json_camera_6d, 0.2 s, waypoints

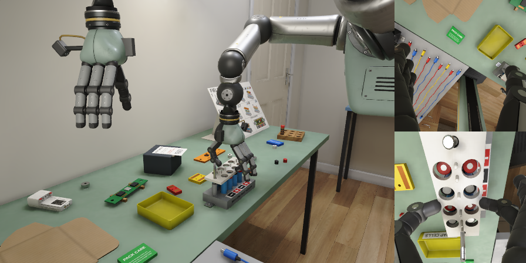R 96 113 857, 1 96 28, 79 17 -59, 49, tips 0 -35 132, 23 77 145, 0 32 134, -23 77 145. L -165 -41 531, 1 96 27, 13 -27 95, 126, tips 0 76 145, 23 -74 147, 0 -74 147, -23 -74 147. Base. Camera 428, -1 -96 -27
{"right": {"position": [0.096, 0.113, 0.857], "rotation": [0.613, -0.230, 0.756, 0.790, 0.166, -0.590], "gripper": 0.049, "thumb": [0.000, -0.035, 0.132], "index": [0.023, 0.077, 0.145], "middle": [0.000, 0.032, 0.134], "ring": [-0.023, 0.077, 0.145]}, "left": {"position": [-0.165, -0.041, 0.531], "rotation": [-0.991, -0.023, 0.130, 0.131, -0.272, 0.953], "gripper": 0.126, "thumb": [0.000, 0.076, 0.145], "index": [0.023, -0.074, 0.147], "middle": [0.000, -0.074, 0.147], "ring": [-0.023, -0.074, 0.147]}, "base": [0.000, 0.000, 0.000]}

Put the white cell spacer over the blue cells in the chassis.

{"right": {"position": [0.096, 0.118, 0.858], "rotation": [0.613, -0.230, 0.756, 0.790, 0.166, -0.591], "gripper": 0.034, "thumb": [0.000, -0.022, 0.127], "index": [0.023, 0.077, 0.145], "middle": [0.000, 0.015, 0.127], "ring": [-0.023, 0.077, 0.145]}, "left": {"position": [-0.165, -0.041, 0.531], "rotation": [-0.991, -0.023, 0.130, 0.131, -0.271, 0.954], "gripper": 0.126, "thumb": [0.000, 0.076, 0.145], "index": [0.023, -0.074, 0.147], "middle": [0.000, -0.074, 0.147], "ring": [-0.023, -0.074, 0.147]}, "base": [0.000, 0.000, 0.000]}
